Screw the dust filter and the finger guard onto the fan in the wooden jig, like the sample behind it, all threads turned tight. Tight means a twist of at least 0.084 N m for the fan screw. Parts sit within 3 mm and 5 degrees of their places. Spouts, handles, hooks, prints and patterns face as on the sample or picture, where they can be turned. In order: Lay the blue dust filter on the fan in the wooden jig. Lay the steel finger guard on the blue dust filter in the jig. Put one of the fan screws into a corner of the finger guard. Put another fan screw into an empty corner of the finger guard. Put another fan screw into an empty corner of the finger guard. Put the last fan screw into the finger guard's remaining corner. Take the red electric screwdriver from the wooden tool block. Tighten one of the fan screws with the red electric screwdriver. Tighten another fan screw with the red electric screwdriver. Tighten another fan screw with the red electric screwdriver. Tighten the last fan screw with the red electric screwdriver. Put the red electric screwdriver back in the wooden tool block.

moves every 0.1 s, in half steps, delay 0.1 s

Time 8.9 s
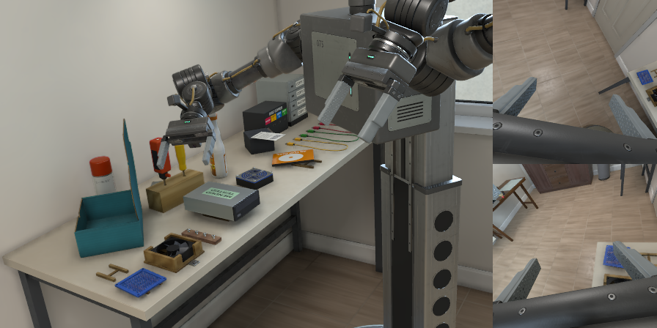C520 R443615561479555419405509531110e454599675 L526562455441576474463502593110e627512458

R440602466528520494500
R440602466528520494500
R442602466528520492500
R441602464528522492500
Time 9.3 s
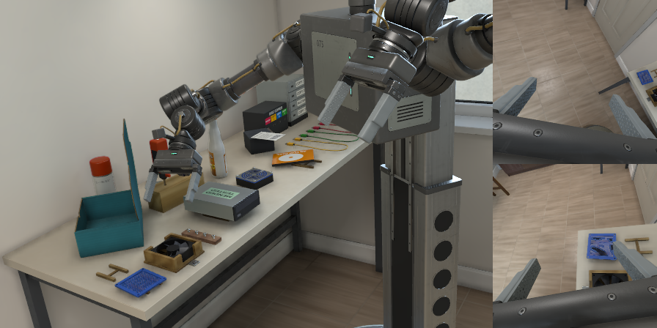C520 R432635555472569434410506544110e452602661 L526562455441576474463502593110e627512458

R441602464528522492500
R439600464525522490500
R440600466525520488500
R442594466523520488500
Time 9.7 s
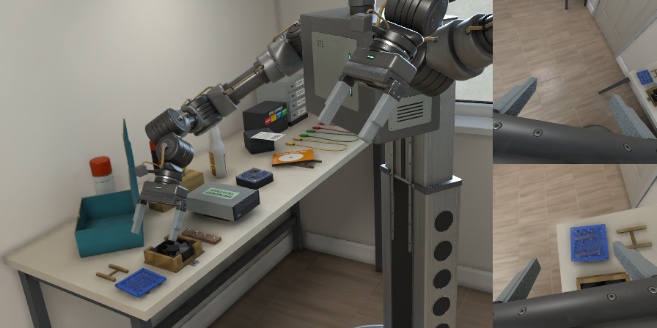C520 R421654548470582451417503556110e452603644 L526562455441576474463502593110e627512458

R446586468523518490500
R458564473518516493500
R469544480512512495500
R481522489
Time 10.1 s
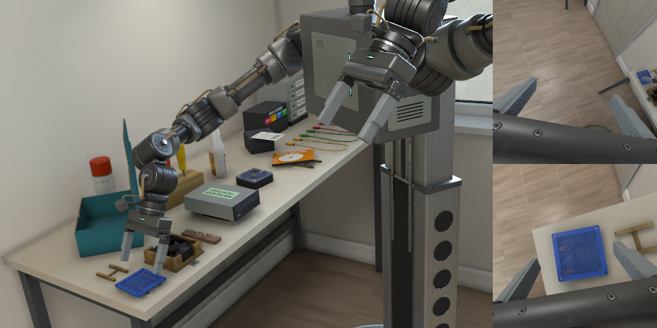C520 R412668542470589465423500564110e454601626 L526562454441576475463502593110e627512458

hold
hold
R500498500500500500500
hold
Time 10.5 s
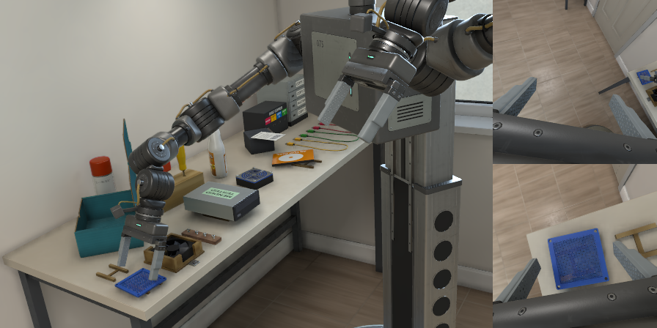C520 R411669542470589465424500565110e455600624 L526562455441576475463502593110e627513458

R500498498
hold
R500506500500500500496
R500522500
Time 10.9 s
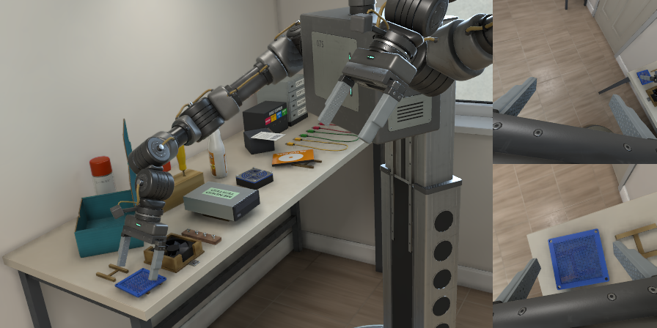C520 R411669542470589466424500565108e455600624 L526562455441576475463502593110e627513458

R500534500500502498500
R500536500
R500526500
hold
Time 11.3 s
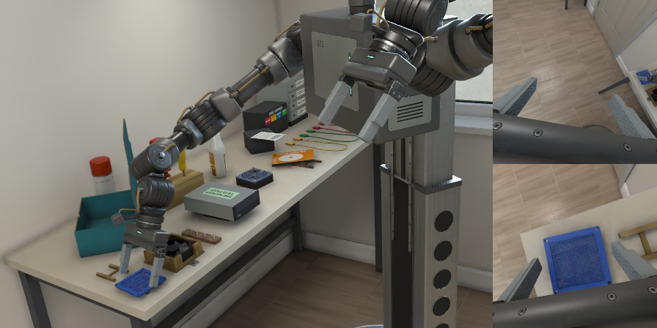C520 R411675542471589466424500565106e456602622 L526562455441576475463502593110e627513458

R500504500
hold
hold
R500500500500500500497
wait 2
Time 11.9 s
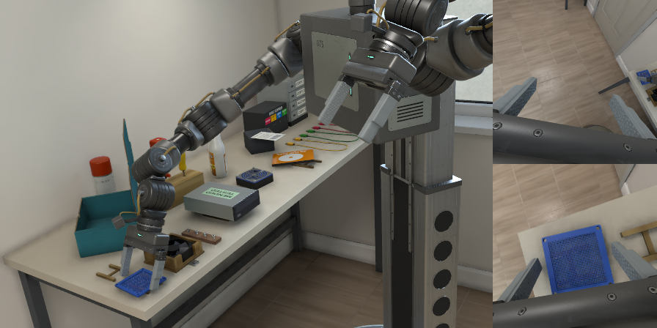C520 R411676542471589466424500565106e457602622 L526562455441576475463502593110e627513458

R500500502500500500497
hold
R500500500500500500497
hold
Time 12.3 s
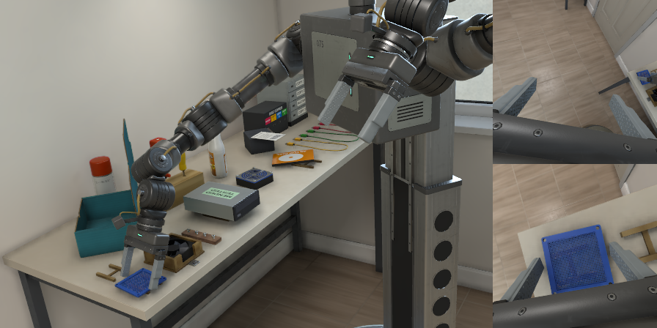C520 R411676542471589466424500565097e457602622 L526562455441576475463502593110e627513458

R500498500500500500497
hold
R500500502500500500497
R500500500
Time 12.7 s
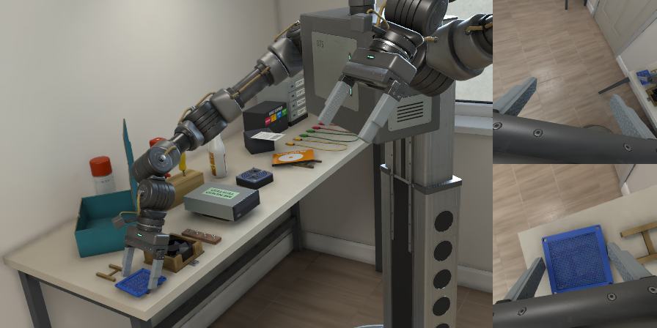C520 R411676542471589466424500565092e457602622 L526562455441576475463502593110e627513458

R500500500500500500497
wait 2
R500498500
R502480502
R506460504500498500497
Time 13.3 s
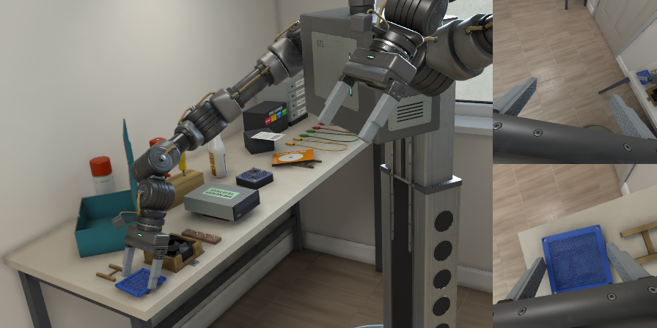C520 R411675542471589466424500565091e456602623 L526562455441576475463502593110e627513458

R525444518500496498500
R550442535500494498500
R576454555500494496500
R589474568500494496500
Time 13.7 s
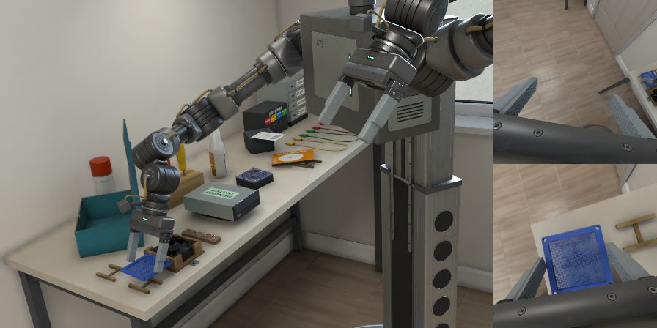C520 R419664547472589465422501563091e453602632 L526562455441576475463502593110e627513458

R581490581502494496500
R562494584502494496500
R523498583502494496500e491494583
R493506579502494496500e489484577
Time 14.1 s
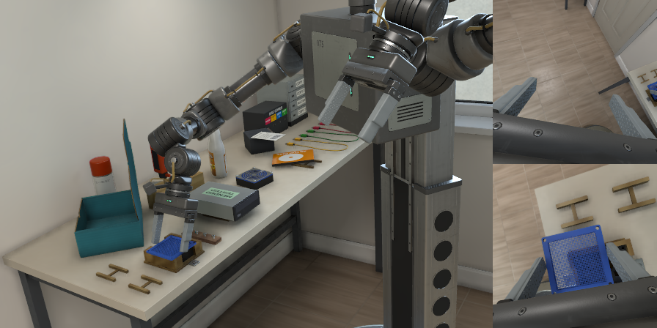C520 R431663562476590464420502560091e454605648 L526562455441576475463502593110e627513458

R480514563
R489522547500496496500
R498518524500498498500
hold
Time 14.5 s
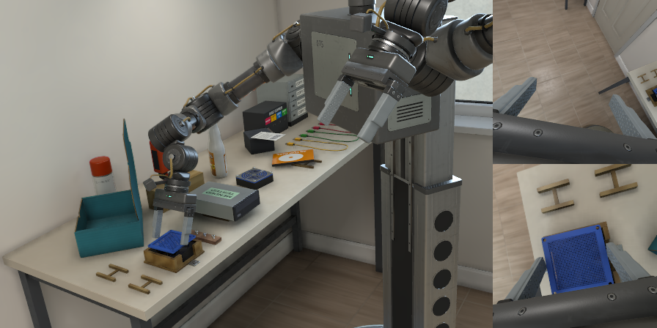C520 R429666572478591464419504558091e453605658 L526562455441576475463502593110e627513458

hold
hold
hold
R500506502
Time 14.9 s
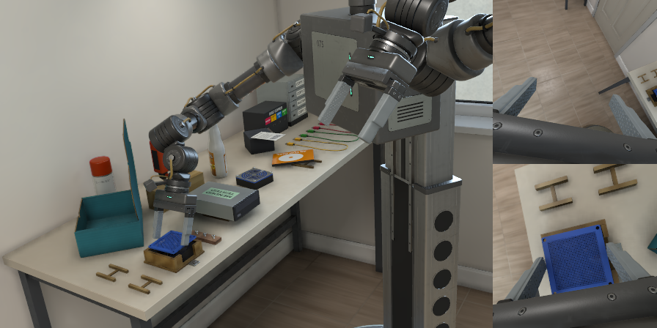C520 R429666572478591464419503558091e453605658 L526562455441576475463502593110e627513458

R500510502502500500500
R500514502
R500510500
R498506500
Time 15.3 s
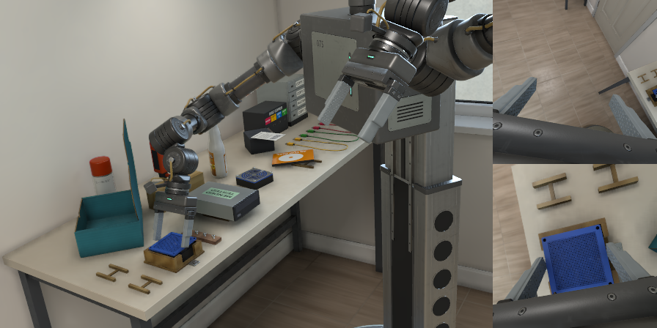C520 R429668572478591465419503558091e454605657 L526562455441576475463502593110e627513458

R496502500
R496502500498500504500
R498502500499502508500
R500506500499502508500
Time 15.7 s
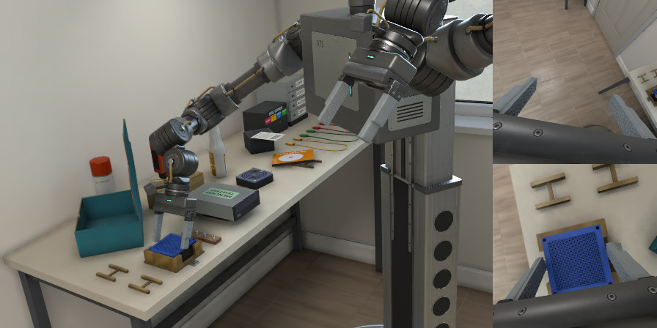C520 R428669572476590464419501558091e454606658 L526562455441576475463502593110e627513458

R502508500498500504500
hold
R500504500
hold
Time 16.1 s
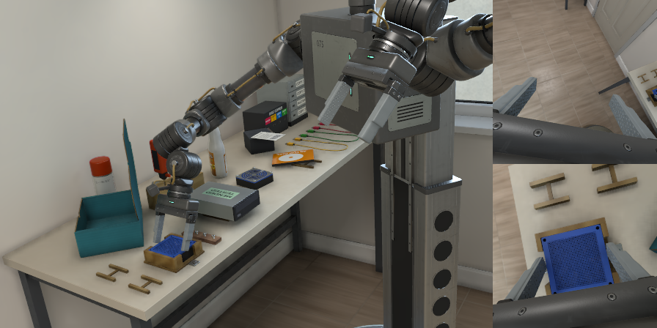C520 R428670572474589464419500558091e455607659 L526562455441576475463502593110e627513458

hold
hold
R500500500500500500519
hold
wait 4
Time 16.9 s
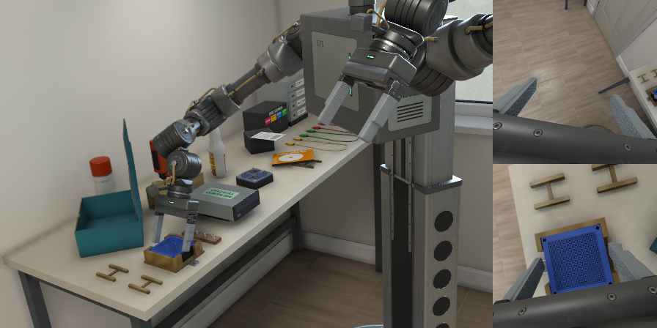C520 R428670572474589464419500558110e455607659 L526562455441576475463502593110e627513458

hold
hold
R502488502500502500500
R502468502500504500500
R503440514502510500500
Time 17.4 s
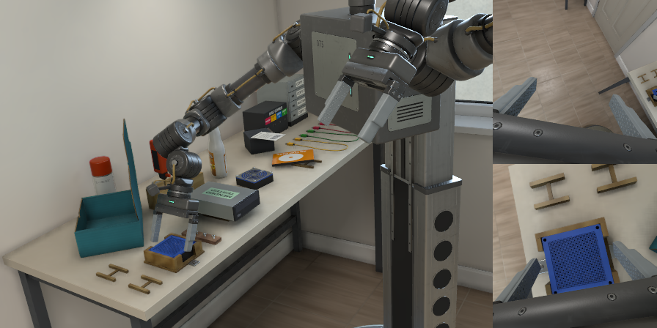C520 R429668573474590464419500559110e454606659 L526562455441576475463502593110e627513458

R506416530502518500500e466438506
R512404553504524498500e453402521
R515404571504528496500e452380531
R516408587504530496500e459370543
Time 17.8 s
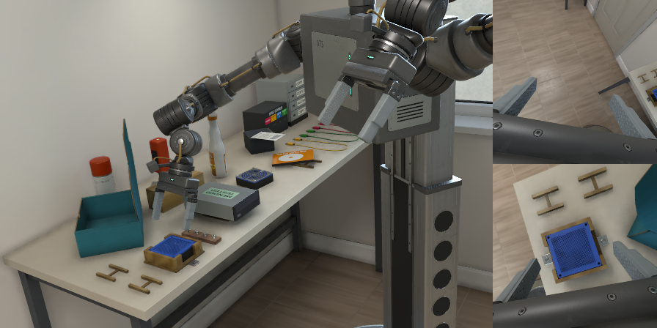C520 R430651581470590469428500570110e447591662 L526562455441576475463502593110e627513458

R512414597504530496500e471370550
R505420606506530496500e480366563
R495428611506530494500e495370571
R487434611504530494500e507374578
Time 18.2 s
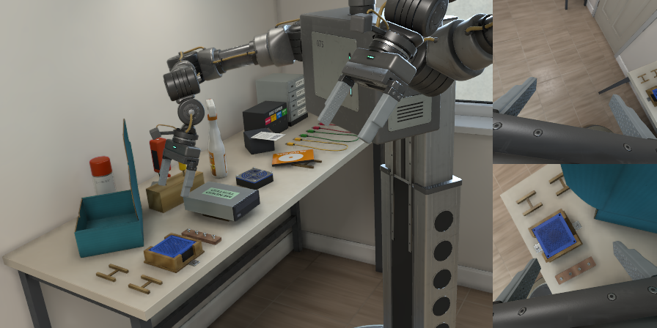C520 R431636599467591477443500582110e443567673 L526562455441576475463502593110e627513458

R481436613504530494500e521386581
R476438616504530494500e534390586
R473442614504530494500e542400583
R471446614502530496500e549412579
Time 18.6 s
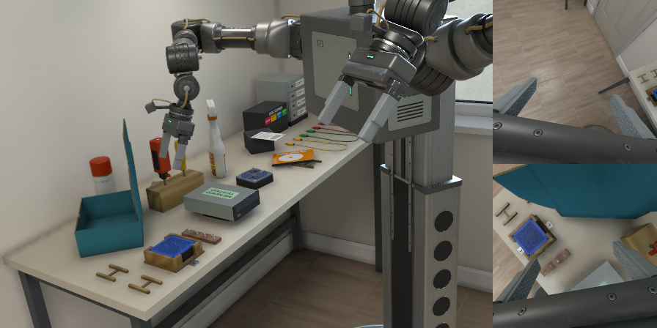C520 R427624621466593485460500592110e449546689 L526563455441576475463502593110e627513458

R469446612502530496500e553424575
R467448612502530496500e555450575
R465450613502528494500e555466569
R463454615502528494500e552476561
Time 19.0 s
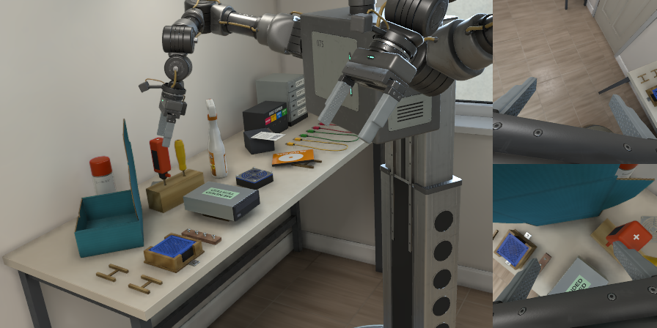C520 R421614642467594492479501598110e459535704 L526562455441576475463502593110e627513458

R463458615502528496500e550484557
R464472617502528496500
R462486619502526496500
R462508619502518498500
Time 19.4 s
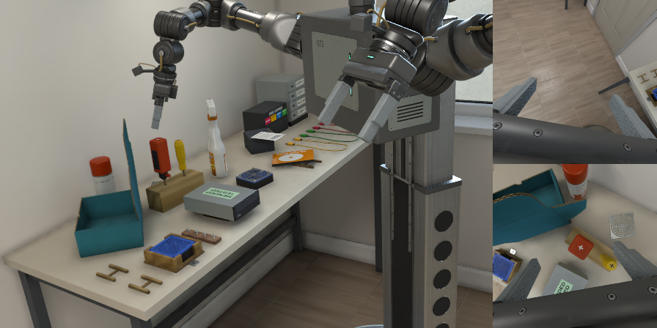C520 R414608664469595498496501600110e468535715 L526562455441576475463502593110e627513458

R461528615
R467554606
R470574592
R475594580
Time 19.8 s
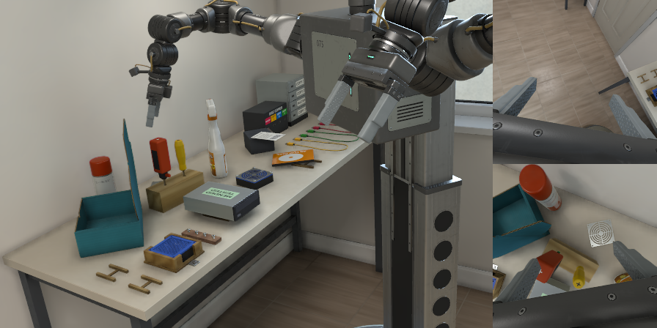C520 R408617684469595500500500600110e475543723 L526562455441576475463502593110e627513458

R478606566
R483612553
R487616543
R490620537
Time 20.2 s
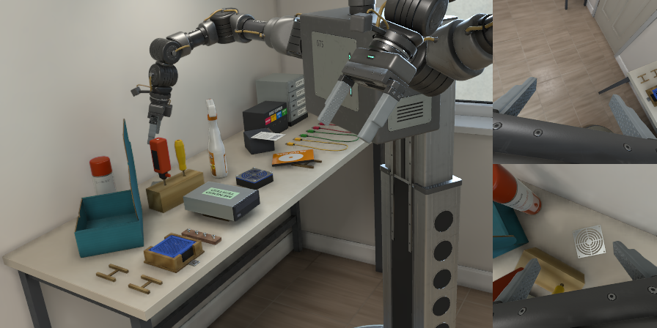C520 R404637696470595500500500600110e475551724 L526562455441576475463502593110e627513458

R490624529
R493622522e481552483 Le502500500
R495614516
R497598510
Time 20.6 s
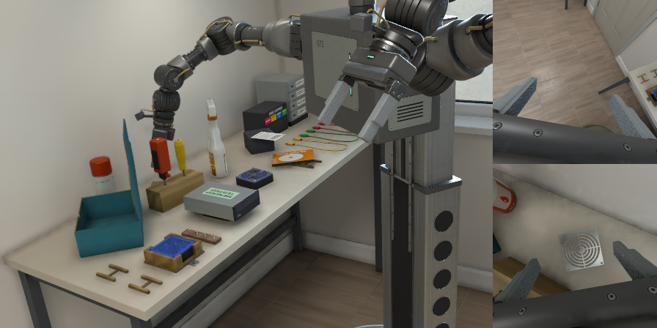C520 R403660701470595501500500600110e472560721 L526562455441576475463502593110e627513458

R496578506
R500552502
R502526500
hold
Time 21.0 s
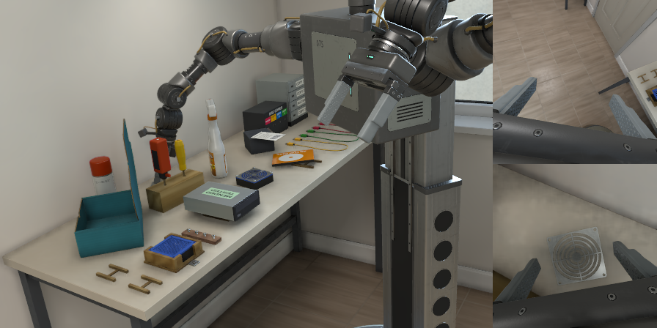C520 R402671702469595500500500600110e469565718 L526562455441576475463502593110e627513458

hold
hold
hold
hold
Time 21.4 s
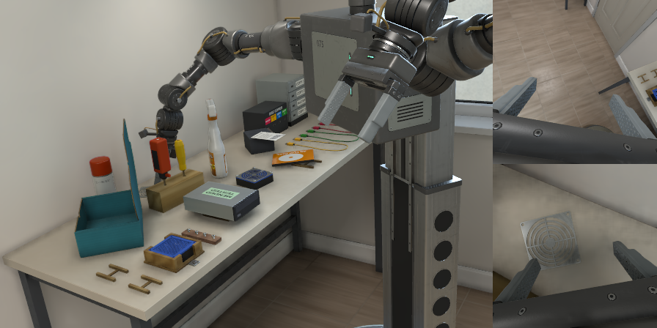C520 R403671702469595500500500600110e469565718 L526562455441576475463502593110e627512458

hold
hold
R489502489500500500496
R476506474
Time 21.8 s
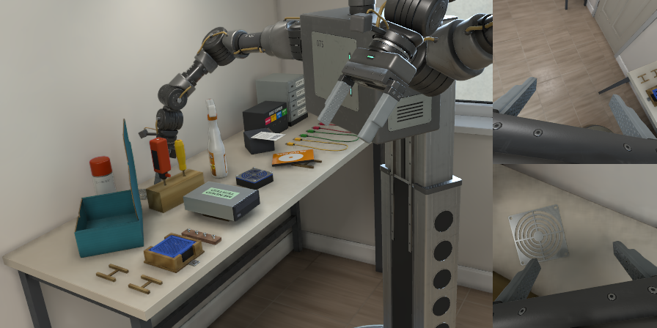C520 R402671702469595500500500600108e469565718 L526562455441576475463502593110e627512458

R461510454
R450514443
R446516437500502500500
R452520443
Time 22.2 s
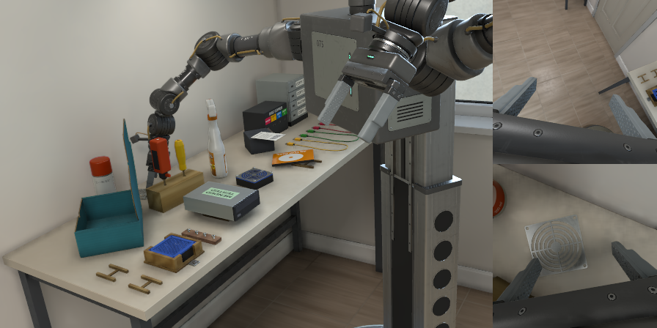C520 R393674692469595500500500600106e461568708 L526562455441576475463502593110e627512458

R472526464
R487526485
R500518500
hold
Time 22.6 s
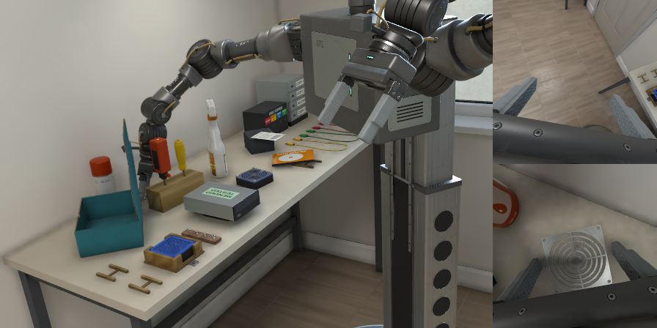C520 R390678687469595500501500600106e457572702 L526562455441576475463502593110e627512458

hold
R500500500
hold
R500500500500500500477
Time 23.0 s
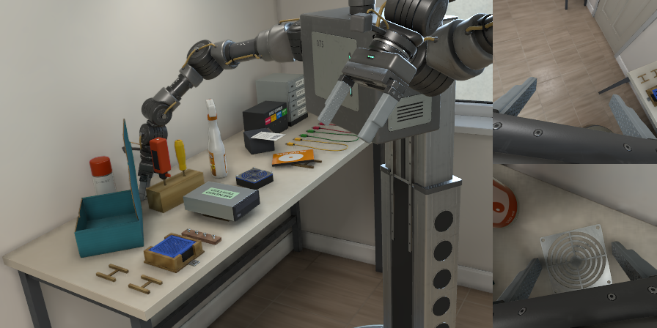C520 R390678688469595500501500600106e457572702 L526562455441576475463502593110e627512458

R500500500
hold
hold
hold
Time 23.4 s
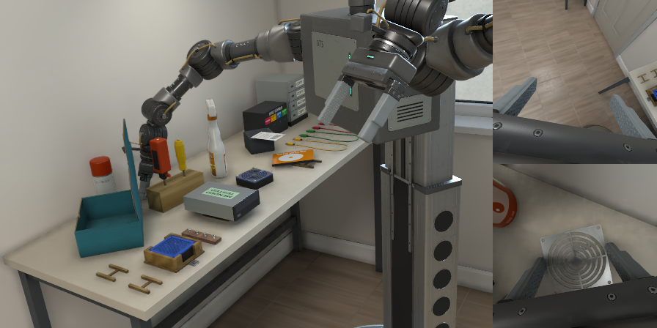C520 R390678688469595500501500600091e457572702 L526562455441576475463502593110e627512458

hold
R500488500500498500491
R500470500500496500500
R500440500500492498500
R504412498498486498500
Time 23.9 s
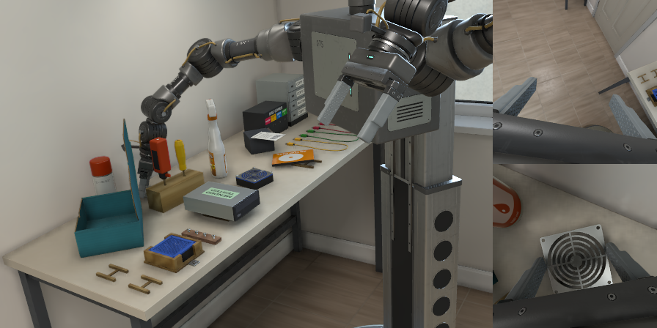C520 R390673687469595500499500600091e458569704 L526562455441576475463502593110e627512458

R508392497498480498500e521432539
R512384497498476498500
R516380497500474498500
R522378495500474498500
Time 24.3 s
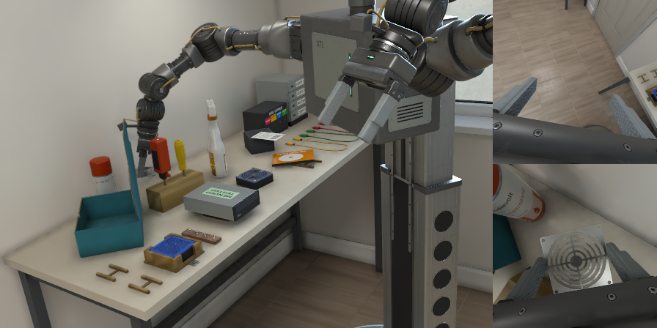C520 R392652687470595494484501599091e463557712 L526562455441576475463502593110e627513459

R530380494500474498500
R538384494500476498500
R548386493500476498500
R558390492500476498500
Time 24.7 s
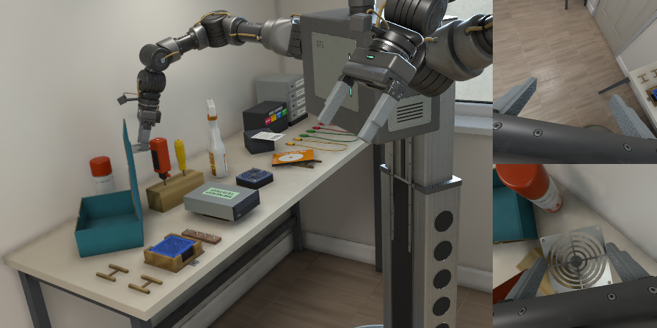C520 R398630686472595490468501595091e470549720 L526562455441576475463502593110e627513459

R568398492500474498500
R580408491500474498500
R587420488500474498500
R589434486500478496500e546496533
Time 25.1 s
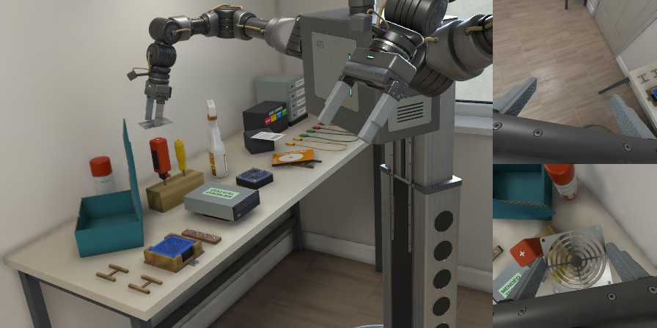C520 R412612684474595485453501588091e480547727 L526562455441576475463502593110e627513459

R591446480500478496500e542492527
R592458462500478496500e535480520
R590468438500476498500e523476511
R576482413500474498500e500464494
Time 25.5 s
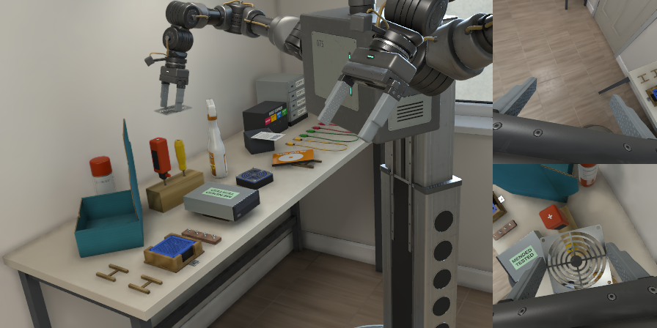C520 R429603677477596481441502580091e487544732 L526562455441576475463502593110e627513458

R559496394500474496500e474454478
R536514383500474496500e451444455
R520526378500474496500e436442440
R506534379498474498500e425458427
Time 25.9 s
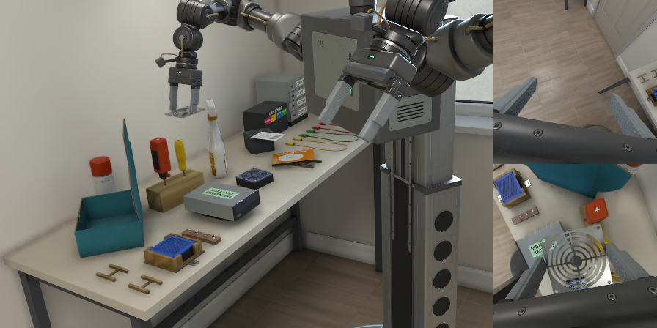C520 R438604657482596479428502569091e480534724 L526562455441576474463502593110e627512458

R500536378498476498500e419472419
R492540380498482498500e416482409
R486542383498486498500e417486397
R482546383e421490393
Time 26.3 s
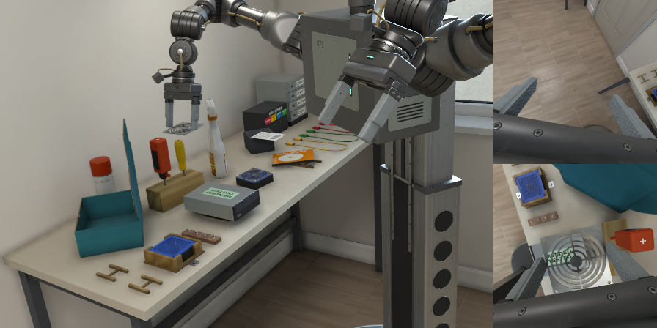C520 R437612635486596477420503559091e464529707 L526562455441576474463502593110e627512458

R480550385
R480552385
R481556387
R483560389
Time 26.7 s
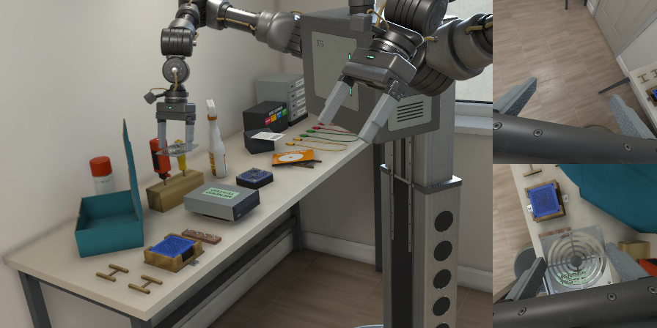C520 R433621614487596476419503558091e451531686 L526562455441576474463502593110e627512458

R483564393e454530385
R483570395
R485574399
R488582405
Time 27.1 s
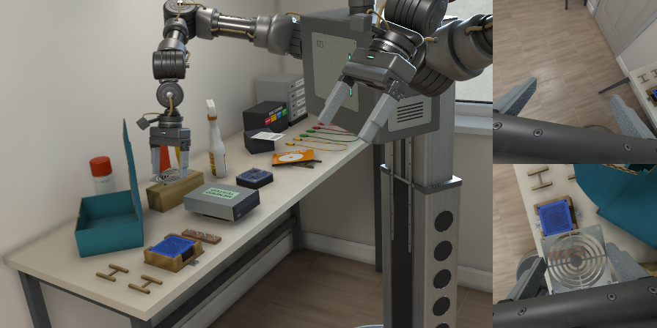C520 R430634595487596476419504558091e443537665 L526562455441576474463502593110e627513459

R490588410
R493596418
R495598428
R500598442
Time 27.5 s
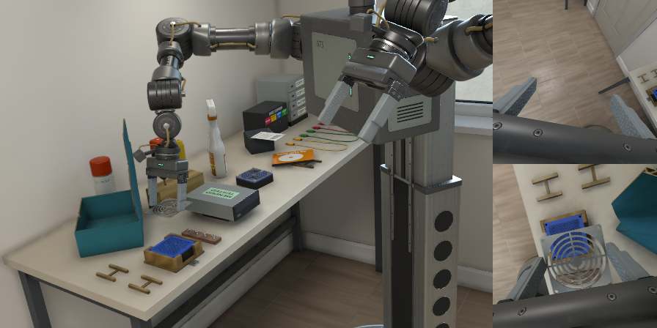C520 R428651579487596476419504558091e440551648 L526562455441576474463502593110e627513459

R503592456e502568444
R504578470e505554454
R503556482e504542474
R501530492e503524486
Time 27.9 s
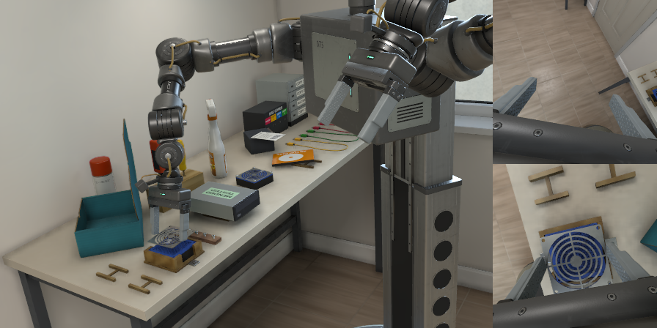C520 R428665573487596476419504558091e441561639 L526562455441576475463502593110e627512458

hold
hold
hold
R502502500
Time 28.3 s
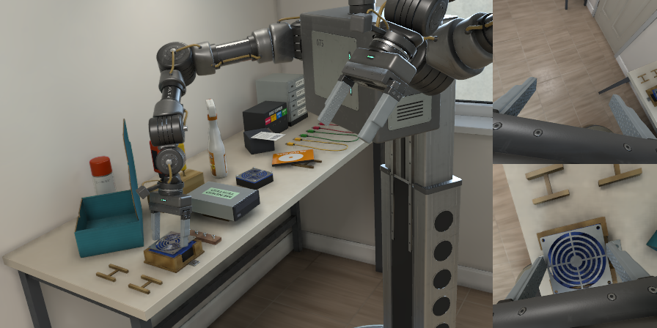C520 R428667572487596476419504558091e441563639 L526562455441576475463502593110e627512458

R502506500
R502510500500498502500
R500510502
R500508500
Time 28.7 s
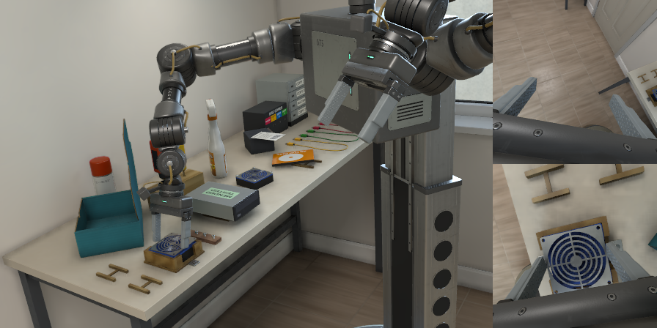C520 R429669572486596476418503558091e441564638 L526562455441576475463502593110e627512458

R498504500
R496502498
R496502500500500502500
R498504500498500506500
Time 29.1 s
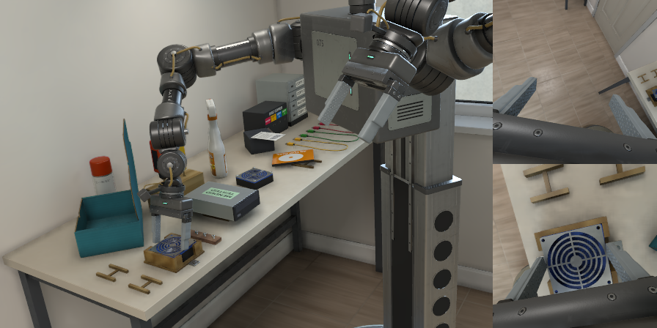C520 R428669572486596476418502558091e441564638 L526562455441576475463502593110e627512458

R500504500498500506500
R500502500498500504500
R502502500
hold
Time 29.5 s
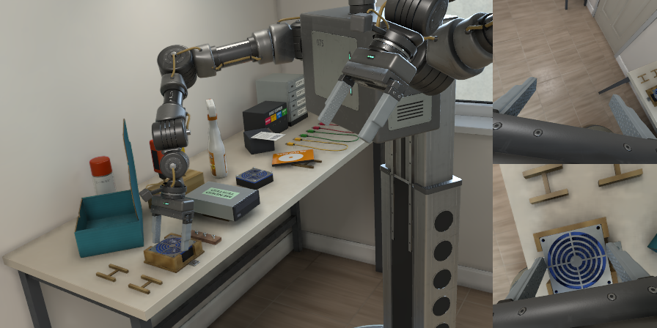C520 R428670572482595475418500558091e441565638 L526562455441576475463502593110e627512458

R500502500500500500500
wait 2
R500502500500500500510
R500502500500500500507
hold
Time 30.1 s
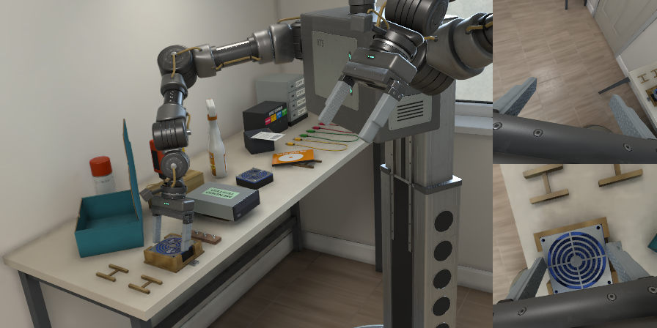C520 R428670572482595475418500558101e441565638 L526562455441576475463502593110e627512458

hold
R500494500
R500482502
R500472502
